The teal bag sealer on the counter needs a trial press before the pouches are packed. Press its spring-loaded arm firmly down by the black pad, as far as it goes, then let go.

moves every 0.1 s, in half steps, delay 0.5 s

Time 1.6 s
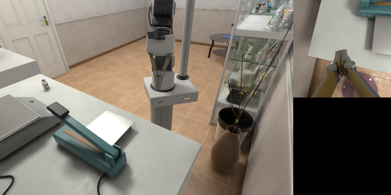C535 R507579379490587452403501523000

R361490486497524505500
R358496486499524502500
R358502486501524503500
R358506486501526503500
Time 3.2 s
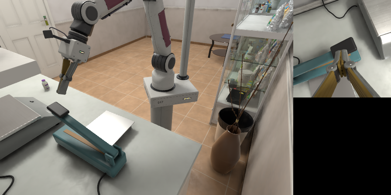C535 R422576371462582457426500567000

R497508486
R496516473
R492530464
R490540465
R489544473
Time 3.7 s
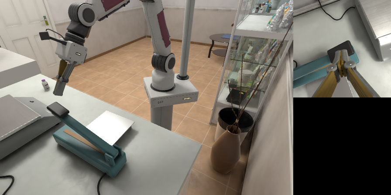C535 R420577371461582458426500568000

R488544485
R488548497
R485554505
R483564511
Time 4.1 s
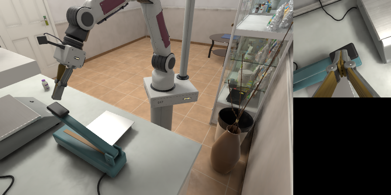C535 R419580367461582458426500568000

R483570511
R487570508
R491562506
R492552505
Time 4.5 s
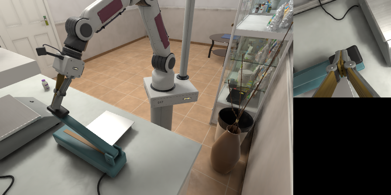C535 R417589364461582458426500568000

R494544501
R496534499
R497524498
R497520498
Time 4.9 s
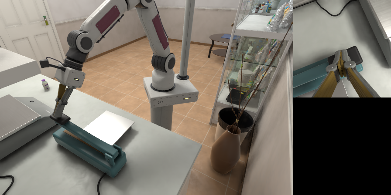C535 R414598365461582458426500568000

hold
hold
R500498500
R503476499
